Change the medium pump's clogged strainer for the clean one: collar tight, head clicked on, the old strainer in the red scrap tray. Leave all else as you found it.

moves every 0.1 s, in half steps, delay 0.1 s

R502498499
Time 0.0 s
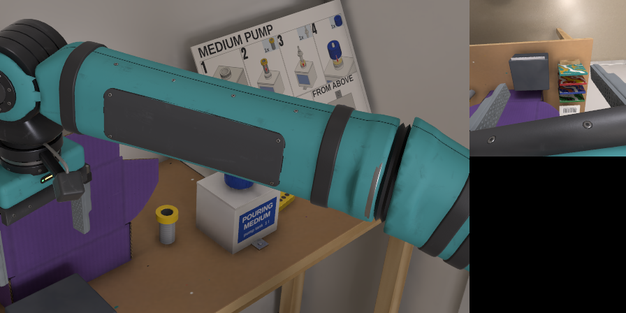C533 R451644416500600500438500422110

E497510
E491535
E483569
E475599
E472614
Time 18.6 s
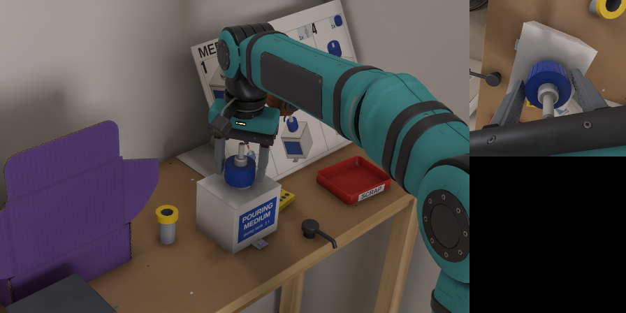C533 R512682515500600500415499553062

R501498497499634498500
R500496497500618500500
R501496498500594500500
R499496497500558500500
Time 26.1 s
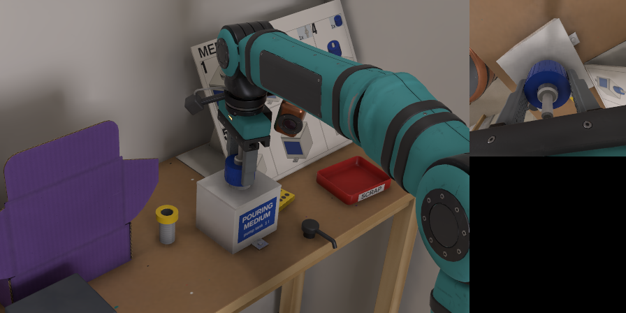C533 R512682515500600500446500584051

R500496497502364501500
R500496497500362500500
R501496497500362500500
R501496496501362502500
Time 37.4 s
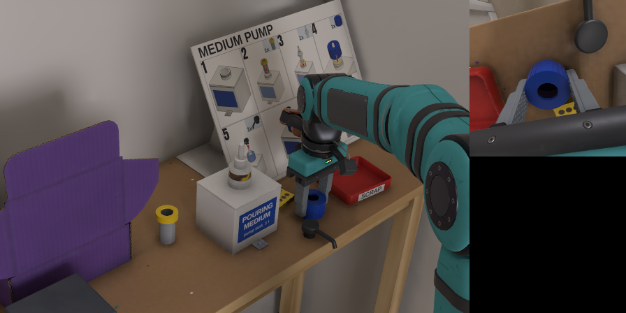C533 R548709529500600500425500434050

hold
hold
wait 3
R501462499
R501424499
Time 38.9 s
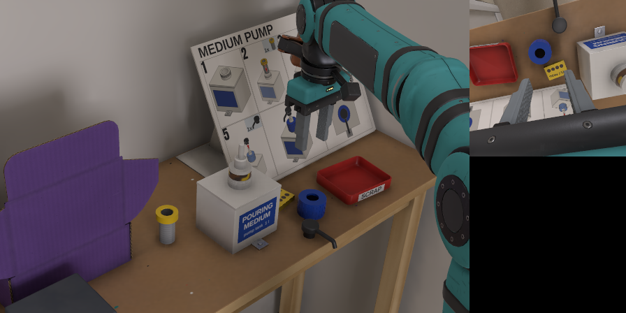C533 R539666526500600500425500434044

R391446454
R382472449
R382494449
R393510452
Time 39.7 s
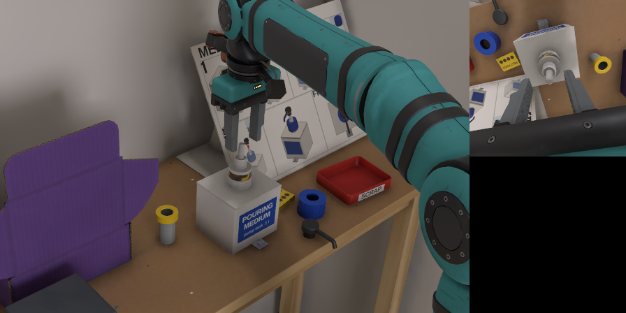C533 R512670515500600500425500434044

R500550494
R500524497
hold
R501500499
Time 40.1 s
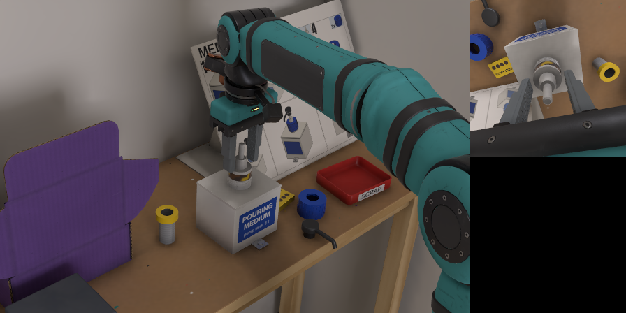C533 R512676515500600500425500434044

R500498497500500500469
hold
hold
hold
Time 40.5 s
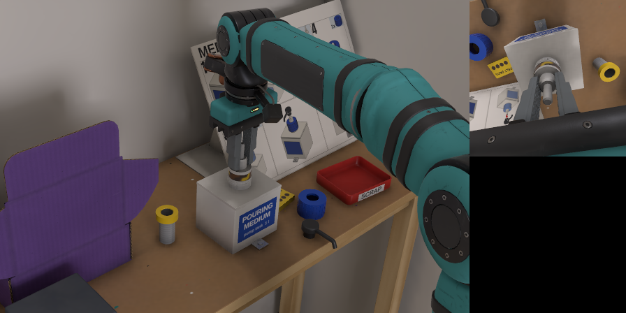C533 R512677515500600500425500434021

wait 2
R501472499500500500490
R501446499
R501424499
R504418498
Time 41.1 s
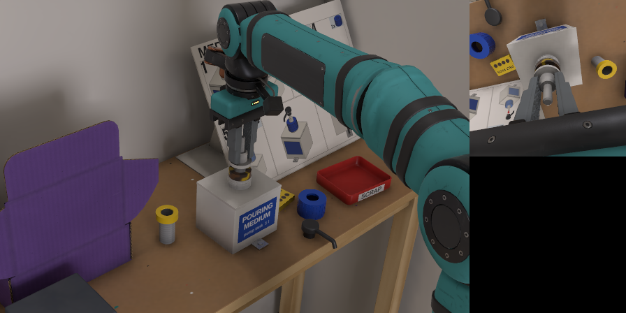C533 R512668515500600500425500434020

R522428506
R546444515
R577464529
R601482537
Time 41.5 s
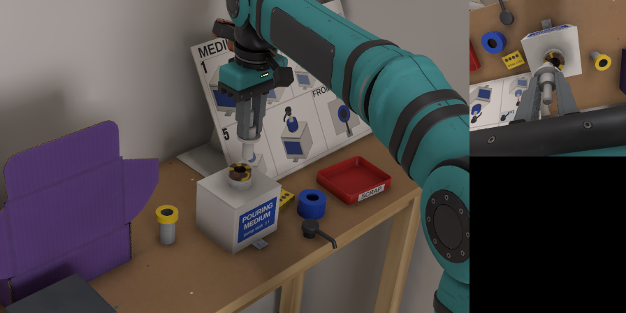C533 R520660518499600499425499434020

R616500545
R620514546501500499500
R610540542
R597564536
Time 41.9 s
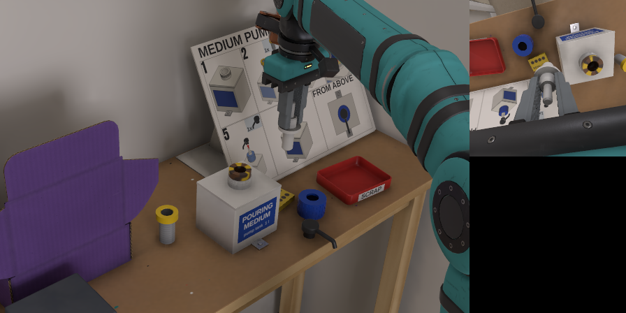C533 R537662525499600500425499434020

R571594525
R548608516
R524608506
R510594501
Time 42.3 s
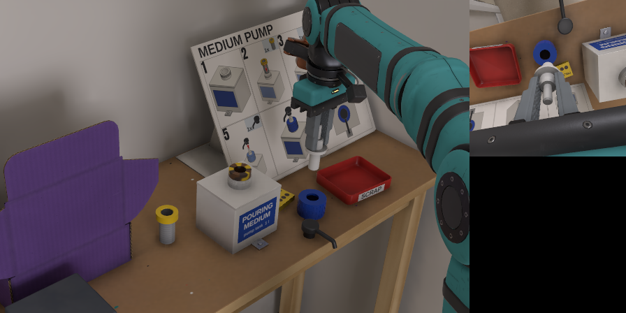C533 R547679529500600500425499434020

R503560497
R500530497
hold
hold
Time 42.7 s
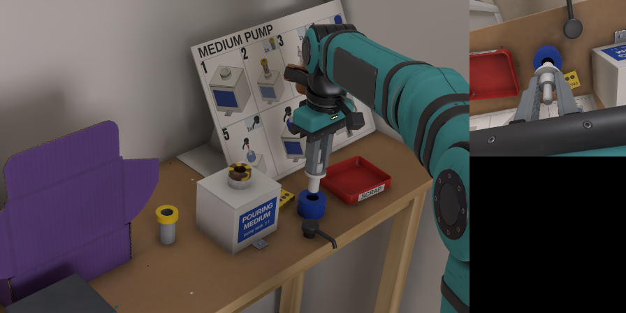C533 R548687529500600500425500434020

hold
R501512499
R501528499
R501544499
R500546497
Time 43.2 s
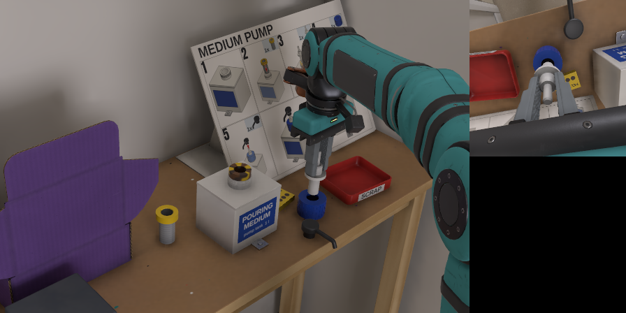C533 R548690529500600500425500434020

R500544497
R501538496
R500526497
R501512496500500500522
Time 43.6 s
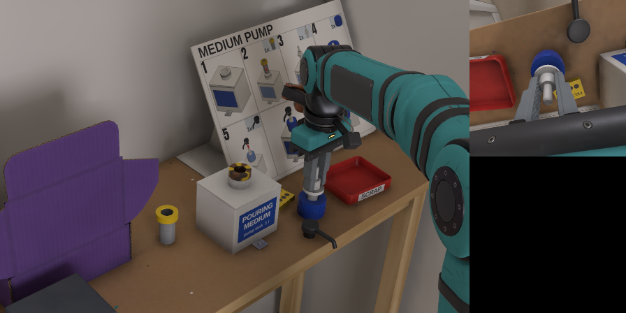C533 R548698529500600500425500434020

R500502497
hold
hold
hold
hold
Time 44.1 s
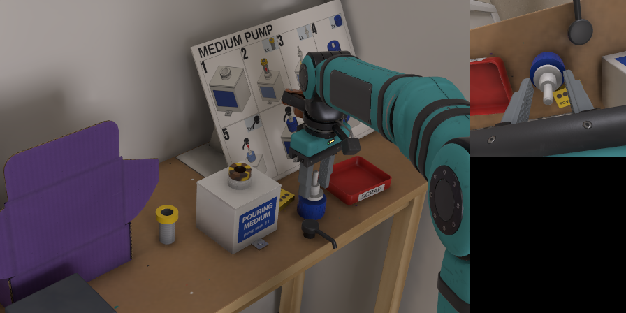C533 R548699529500600500425500434042

R500462497500500500514
R500428497
R498392496
R491380495
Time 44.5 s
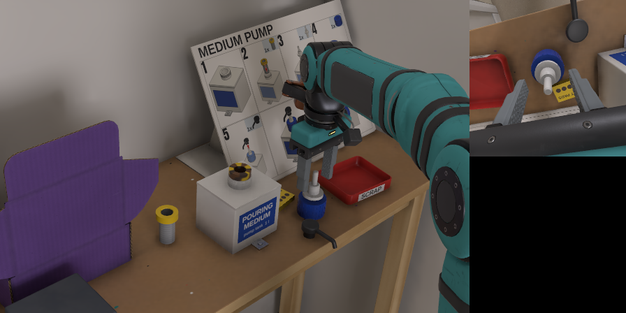C533 R548688529500600500425500434056

R465388485
R436408472
R407442459
R392468453
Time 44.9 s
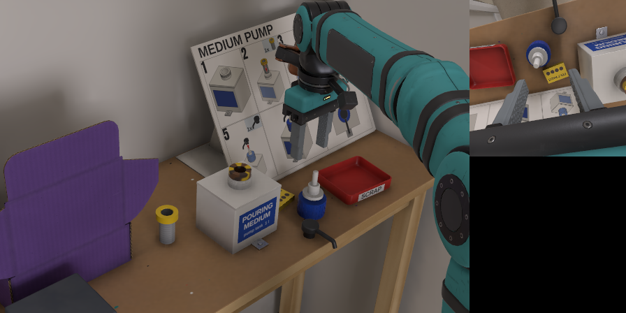C533 R537674525500600500425500434056

R383488450
R383496449
R394508453
R411520461
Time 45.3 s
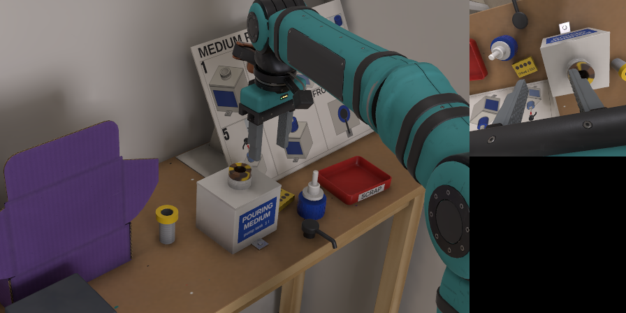C533 R518674517501600500425500433056

R442538474
R470548486
R490538493
R498520496501500501500
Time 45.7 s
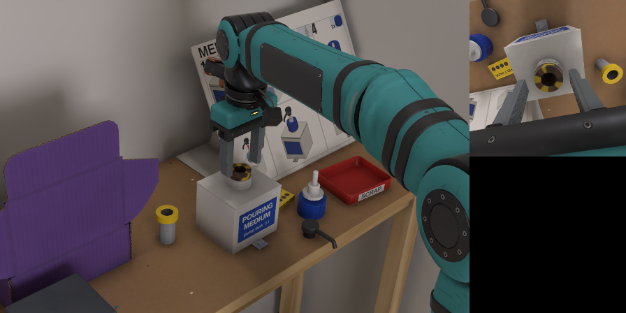C533 R512680515500600499425500433056

hold
hold
hold
R501498499500500500474
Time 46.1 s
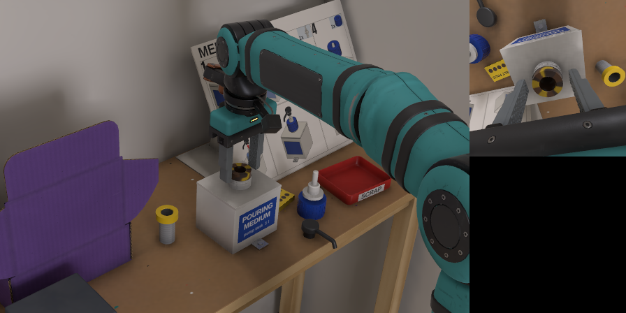C533 R512681515500600500425500433056

hold
hold
hold
R500498497
hold
R500498497500500500490
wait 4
R500470497
R500444497
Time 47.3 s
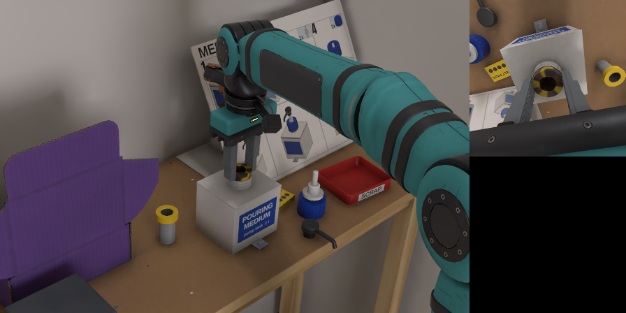C533 R512681515500600500425500433038

R500418497
R504412498
R520420510
R542434525
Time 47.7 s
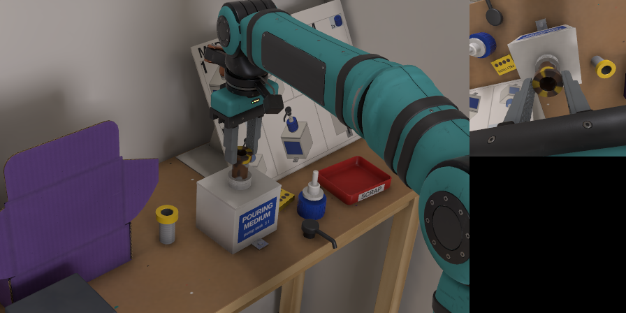C533 R513667515500600500425500433038

R573458544
R597478560
R613492569
R619496571
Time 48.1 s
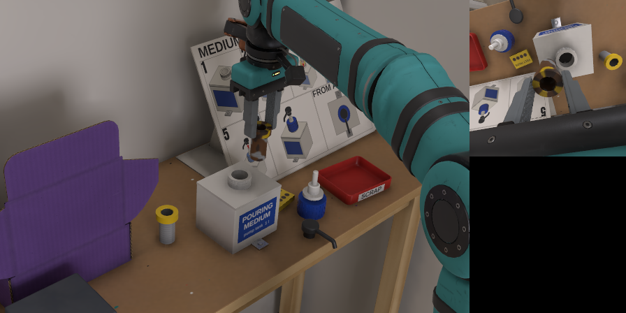C533 R525662523499600500425499433038

R619496571
R619498571
R619502571
R617510570
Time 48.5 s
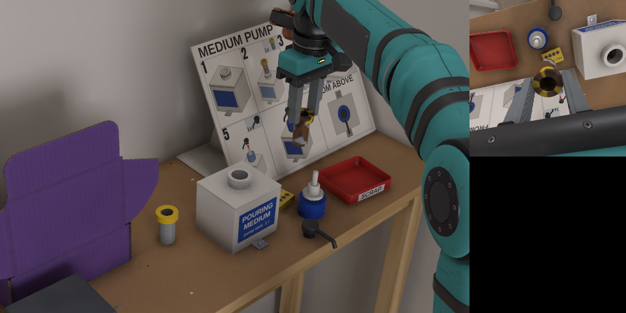C533 R547662537499600500425499433038

R611530567
R602552563
R584584551
R563604538
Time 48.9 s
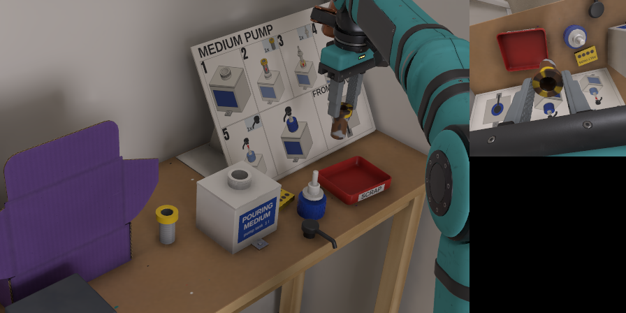C533 R564670548499600500425499433038

R539608522
R520596510
R509564502
hold
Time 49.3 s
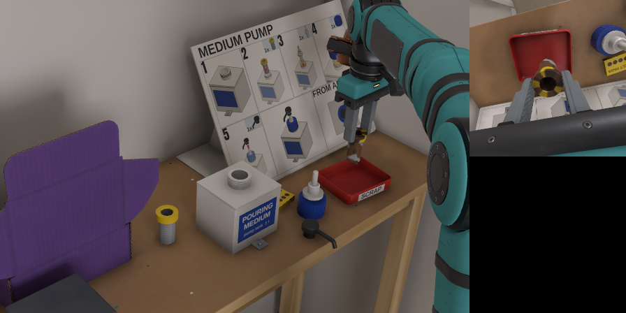C533 R569686551500600500425500433038

hold
hold
hold
R505520494
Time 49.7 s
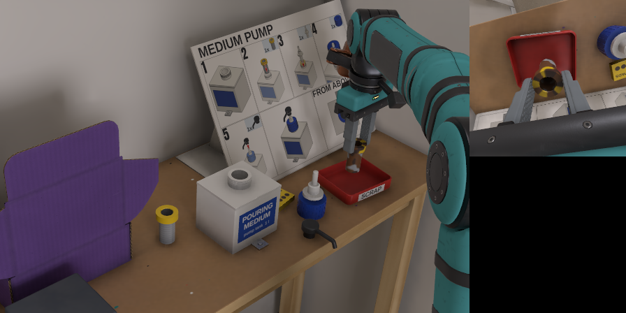C533 R570688551500600500425500433038

R509542490
R511552491
R507540493
R503522494
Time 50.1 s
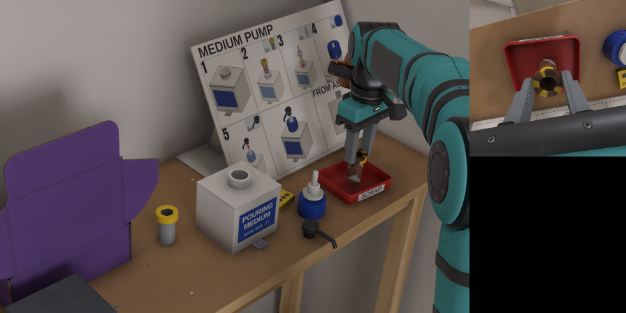C533 R571696550500600500425500433038

R501508496500500500520
hold
hold
hold
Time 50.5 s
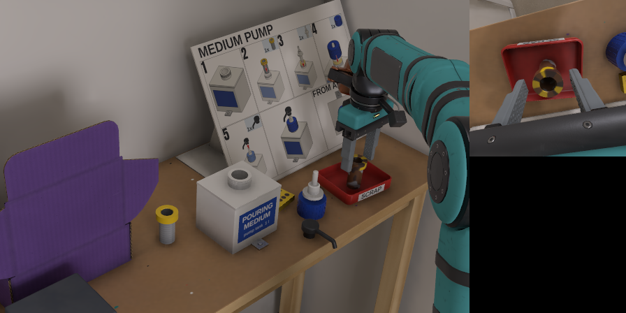C533 R571697550500600500425500433058

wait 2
R499460499501494501500
R497422497500484503505
R484386491499470507500
R467380480497458511500
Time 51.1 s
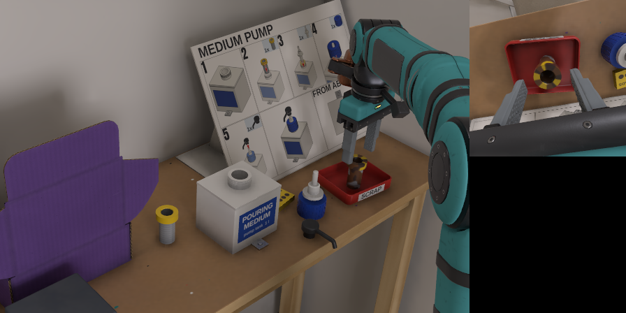C533 R570687550499600500431499428063

R434400465497450514500
R407428449499446514500
R386460440499448514500
R376478434500452513500
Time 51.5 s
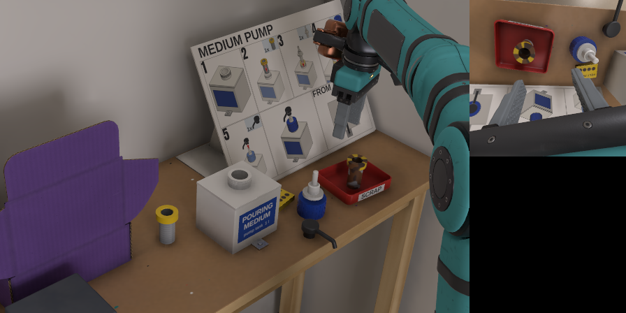C533 R554673542491600497458493409063

R374492433499454513500
R373496430502456513500
R372496432501456513500
R372498432502456515500
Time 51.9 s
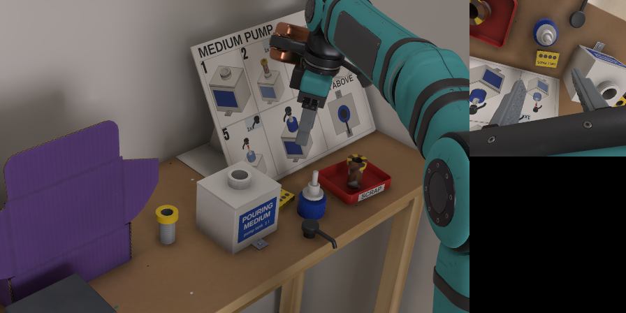C533 R533673531486599494484492402063

R371496433503456514500
R372498432504458516500
R372498430505458515500
R370498431505458515500
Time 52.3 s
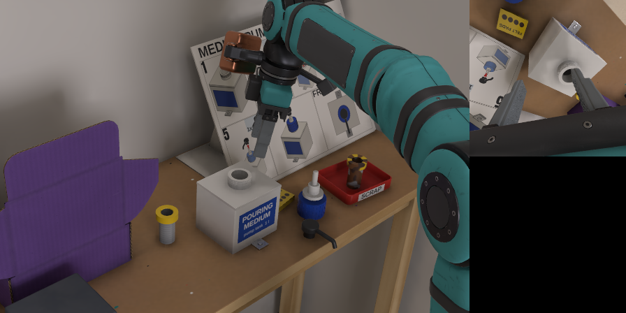C533 R515673521480598492506494400063

R372502431505458515500
R374510435504460516500
R385536442505466513500
R399564448504472511500
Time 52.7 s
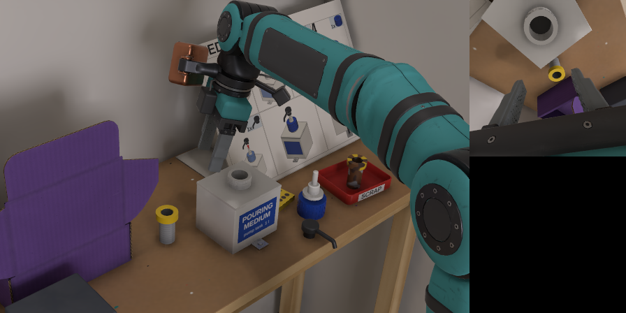C533 R494674511475596490530498405063

R426584461
R451584475
R475560488501498502500
R489532493
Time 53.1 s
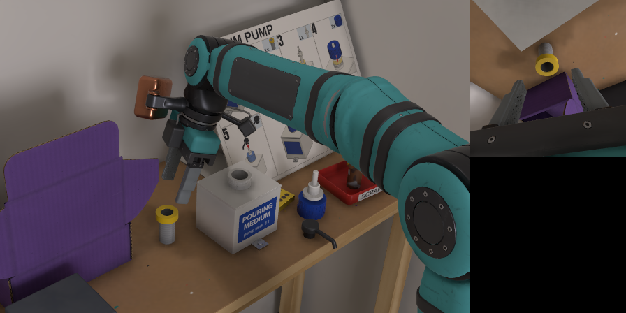C533 R483688506473596489537500407063

hold
hold
hold
R495514498
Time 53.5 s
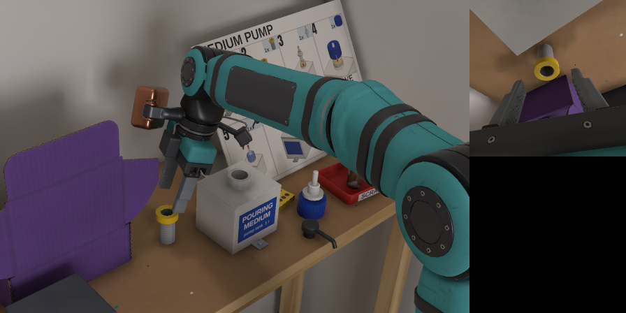C533 R483689506473596489537500407063

R490532495
R487544494
R487542492
R492526494
